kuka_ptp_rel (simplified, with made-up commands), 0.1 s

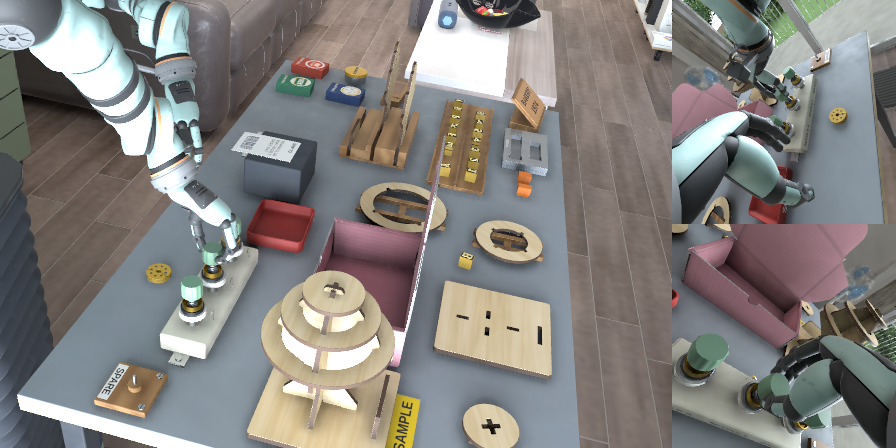R joints 121 28 -129 103 91 -65 152, 504 -89 102, 0 1 -100, 88 -48 0, 21, tips 14 21 105, 21 54 106, 5 55 105. L joints 60 60 -53 120 93 -70 30, 432 102 148, 0 0 -100, -51 86 0, 52, tips 13 -7 105, 20 -72 105, 5 -72 105. Torso joints 291. Camera 604 -873 732, 7 81 -58, 99 -2 10

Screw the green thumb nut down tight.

R: PTP_REL {A1 -0.35, A2 -2.67, A3 0.04, A4 -5.21, A5 10.88, A6 -5.21, A7 5.31}
R: GRIP(6.1)
L: PTP_REL {A1 0.12, A2 -0.06, A3 -0.02, A4 -0.01, A5 0.02, A6 -0.09, A7 0.11}
